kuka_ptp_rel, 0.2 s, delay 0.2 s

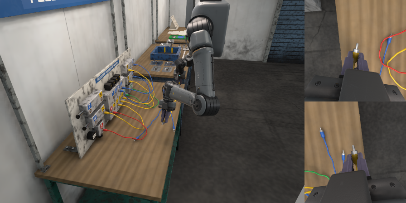R joints -41 44 -20 128 11 -86 121, 174 -351 148, 3 -37 -93, -100 -4 -2, 14. L joints -17 39 -42 125 -23 -99 150, 201 228 149, 10 37 -92, 97 -25 1, 14. Torso joints 688. Base. Camera 32 1247 871, 20 -85 -49, -97 -22 -2

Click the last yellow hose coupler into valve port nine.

R: PTP_REL {A1 4.42, A2 5.78, A3 -6.35, A4 3.34, A5 -2.56, A6 -0.41, A7 1.69}
R: GRIP(0.4)
L: PTP_REL {A1 -0.08, A2 2.81, A3 -0.49, A4 3.73, A5 -2.26, A6 0.42, A7 -3.01}
L: GRIP(0.0)
